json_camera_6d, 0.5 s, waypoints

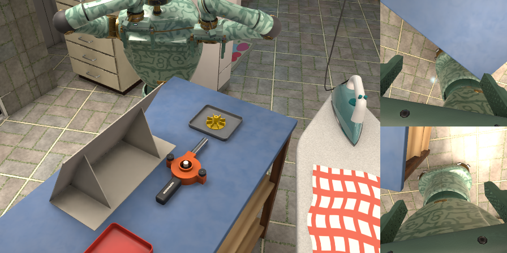R -220 -349 1520, 0 75 66, -99 -7 8, 110. L 71 -295 1440, 0 75 66, -99 -7 8, 110. Base. Camera 1722, 0 -76 -66
{"right": {"position": [-0.220, -0.349, 1.520], "rotation": [-0.108, 0.653, -0.750, -0.994, -0.070, 0.083], "gripper": 0.110}, "left": {"position": [0.071, -0.295, 1.440], "rotation": [-0.107, 0.653, -0.750, -0.994, -0.070, 0.081], "gripper": 0.110}, "base": [0.000, 0.000, 0.000]}

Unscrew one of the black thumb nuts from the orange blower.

{"right": {"position": [-0.219, -0.349, 1.519], "rotation": [-0.108, 0.652, -0.750, -0.994, -0.071, 0.082], "gripper": 0.110}, "left": {"position": [0.071, -0.294, 1.440], "rotation": [-0.107, 0.652, -0.750, -0.994, -0.071, 0.080], "gripper": 0.110}, "base": [-0.019, 0.118, -0.225]}
